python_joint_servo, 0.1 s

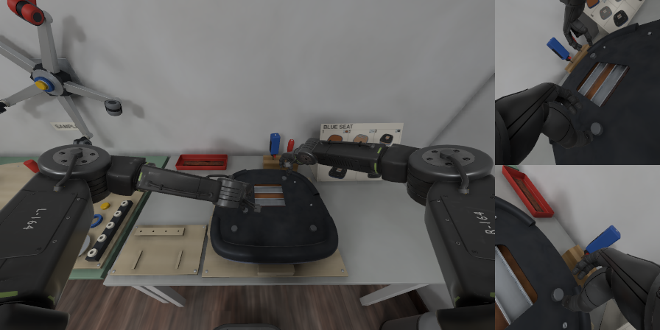R joints 93 33 -118 74 75 -31 38, 668 -169 940, 3 1 -100, 95 31 3, 37, tips 13 14 105, 20 64 106, 5 64 105, -9 34 55, -18 32 51. L joints 90 26 -112 112 40 -62 88, 495 6 941, 3 -1 -100, -95 30 -3, 38, tips 13 -14 104, 20 -64 105, 5 -65 105, -8 -34 56, -18 -33 50. Torso joints 769. Base. Head 0 42. Camera 139 -1 1446, 74 0 -67, 0 -100 0
right.servo_j([1.625, 0.575, -2.055, 1.292, 1.315, -0.541, 0.655])
right.gripper.move(0.037)
right.move_thumb(0.013, 0.014, 0.105)
right.move_index(0.020, 0.064, 0.106)
right.move_middle(0.005, 0.064, 0.105)
right.move_ring(-0.009, 0.034, 0.055)
right.move_little(-0.018, 0.032, 0.051)
left.servo_j([1.579, 0.452, -1.956, 1.960, 0.690, -1.080, 1.540])
left.gripper.move(0.038)
left.move_thumb(0.013, -0.014, 0.104)
left.move_index(0.020, -0.064, 0.105)
left.move_middle(0.005, -0.065, 0.105)
left.move_ring(-0.008, -0.034, 0.056)
left.move_little(-0.018, -0.033, 0.050)
torso.move(0.769)
base.move(0.000, 0.000, 0.000)
head.move(-0.001, 0.732)

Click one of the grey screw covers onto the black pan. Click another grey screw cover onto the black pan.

right.servo_j([1.623, 0.572, -2.058, 1.288, 1.308, -0.535, 0.661])
right.move_thumb(0.013, 0.015, 0.105)
right.move_ring(-0.008, 0.034, 0.055)
left.servo_j([1.577, 0.451, -1.957, 1.960, 0.685, -1.083, 1.545])
left.move_thumb(0.013, -0.015, 0.104)
left.move_ring(-0.009, -0.034, 0.055)
